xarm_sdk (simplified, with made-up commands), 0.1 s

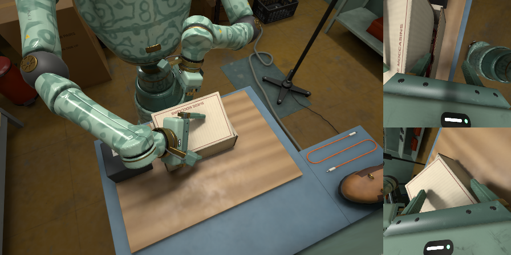R 567 7 118, -16 73 -67, 70 -39 -59, 109. L 417 7 107, 15 -35 -92, -99 1 -16, 75. Base. Camera 800 -97 635, -46 17 -87, 38 92 -2
right.set_servo_cartesian([566.8, 7.2, 118.2, -138.5, -26.8, 39.1])
right.set_gripper_position(839)
left.set_servo_cartesian([416.5, 7.1, 106.9, -170.3, -20.3, -93.8])
left.set_gripper_position(582)
base.move(0.0, 0.0, 0.0)

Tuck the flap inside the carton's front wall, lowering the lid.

right.set_servo_cartesian([562.3, 4.4, 109.8, -140.7, -29.0, 43.1])
right.set_gripper_position(838)
left.set_servo_cartesian([410.7, 7.2, 111.4, -168.2, -20.2, -94.5])
left.set_gripper_position(586)
base.move(-0.2, -0.1, 0.0)
